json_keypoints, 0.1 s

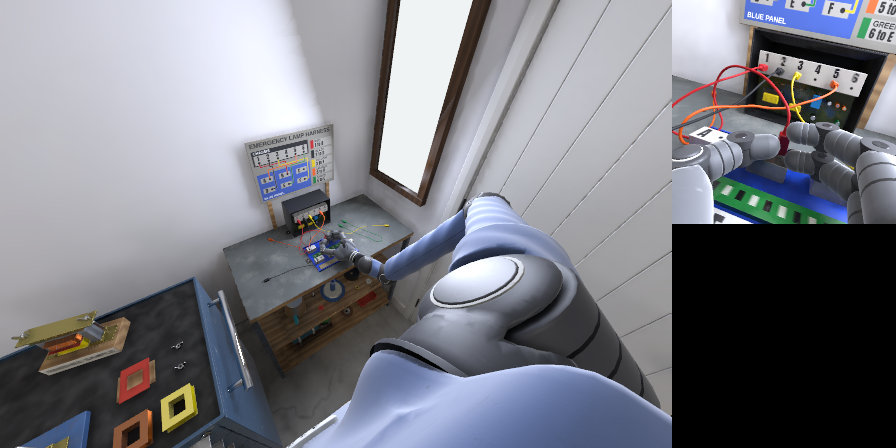R 746 -542 846, 99 6 -10, 8 -99 15, 5, tips 0 -16 158, 15 12 160, -15 11 160. Base. Head -41 41. Camera 117 -64 1642, 56 -49 -66, -66 -75 0
{"arm": {"points": [626.9, -549.8, 857.2, 745.2, -530.2, 843.8, 747.1, -554.4, 847.5], "thumb": [0.0, -15.5, 158.3], "index": [15.2, 11.6, 159.9], "middle": [-15.2, 11.5, 159.9]}, "base": [0.0, 0.0, 0.000], "head": [-0.718, 0.721]}

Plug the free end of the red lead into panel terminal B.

{"arm": {"points": [626.4, -549.3, 856.1, 744.8, -531.8, 842.6, 746.4, -551.5, 845.7], "thumb": [0.0, -12.9, 157.1], "index": [15.2, 10.3, 158.6], "middle": [-15.2, 9.6, 158.6]}, "base": [0.0, -0.1, 0.000]}
